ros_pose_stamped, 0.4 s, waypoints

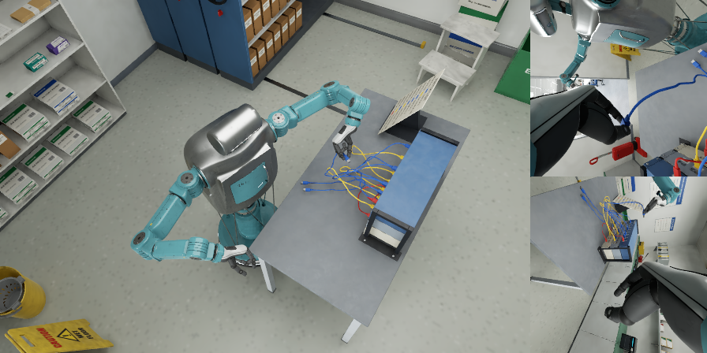R 515 -270 1190, 65 0 -76, 1 100 1, 14, tips 15 26 124, 15 68 126, 6 44 74. L 396 343 1195, 59 -14 -79, 31 95 7, 2, tips 16 -35 124, 16 -59 126, 7 -45 62. Base. Camera 954 -395 2526, -45 27 -85, 62 78 -9
right_pose: {position: {x: 0.5148, y: -0.2701, z: 1.1897}, orientation: {x: 0.005, y: 0.938, z: 0.004, w: 0.348}}
right_gripper: {position: 0.0143}
right_thumb: {thumb_x: 0.0153, thumb_y: 0.0264, thumb_z: 0.1243}
right_index: {index_x: 0.0154, index_y: 0.0676, index_z: 0.1257}
right_middle: {middle_x: 0.0065, middle_y: 0.0437, middle_z: 0.0742}
left_pose: {position: {x: 0.3957, y: 0.3431, z: 1.1950}, orientation: {x: 0.161, y: 0.933, z: -0.019, w: 0.321}}
left_gripper: {position: 0.0016}
left_thumb: {thumb_x: 0.0163, thumb_y: -0.0353, thumb_z: 0.1241}
left_index: {index_x: 0.0157, index_y: -0.0585, index_z: 0.1256}
left_middle: {middle_x: 0.0067, middle_y: -0.0452, middle_z: 0.0621}
base: {forward: 0.0000, left: 0.0000, turn_left: 0.000}

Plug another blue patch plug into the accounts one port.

right_pose: {position: {x: 0.5147, y: -0.2701, z: 1.1897}, orientation: {x: 0.005, y: 0.938, z: 0.003, w: 0.348}}
right_thumb: {thumb_x: 0.0156, thumb_y: 0.0266, thumb_z: 0.1243}
right_index: {index_x: 0.0155, index_y: 0.0674, index_z: 0.1253}
right_middle: {middle_x: 0.0064, middle_y: 0.0438, middle_z: 0.0744}
left_pose: {position: {x: 0.3767, y: 0.4296, z: 1.1748}, orientation: {x: 0.012, y: 0.948, z: 0.016, w: 0.317}}
left_gripper: {position: 0.0000}
left_thumb: {thumb_x: 0.0193, thumb_y: -0.0620, thumb_z: 0.1125}
left_index: {index_x: 0.0213, index_y: -0.0313, index_z: 0.1124}
left_middle: {middle_x: 0.0066, middle_y: -0.0453, middle_z: 0.0619}
base: {forward: 0.0000, left: 0.0001, turn_left: 0.000}
